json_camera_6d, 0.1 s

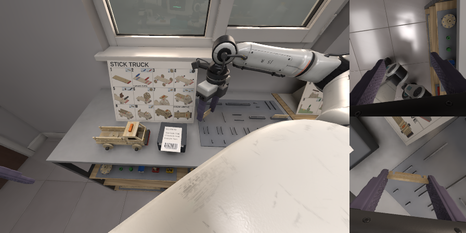R 139 -14 520, 1 66 75, 76 -49 42, 73. L -404 211 283, 0 67 74, 3 -74 67, 86. Base. Head -33 49. Camera 499, 0 -66 -75
{"right": {"position": [0.139, -0.014, 0.520], "rotation": [-0.649, -0.566, 0.508, 0.760, -0.492, 0.424], "gripper": 0.073}, "left": {"position": [-0.404, 0.211, 0.283], "rotation": [-0.999, -0.026, 0.021, 0.034, -0.742, 0.670], "gripper": 0.086}, "base": [0.000, 0.000, 0.000], "head": [-0.578, 0.850]}

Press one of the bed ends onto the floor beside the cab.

{"right": {"position": [0.079, -0.010, 0.506], "rotation": [-0.749, -0.497, 0.439, 0.663, -0.563, 0.494], "gripper": 0.063}, "left": {"position": [-0.404, 0.211, 0.283], "rotation": [-0.999, -0.026, 0.022, 0.034, -0.742, 0.669], "gripper": 0.086}, "base": [0.000, 0.000, 0.000], "head": [-0.578, 0.850]}
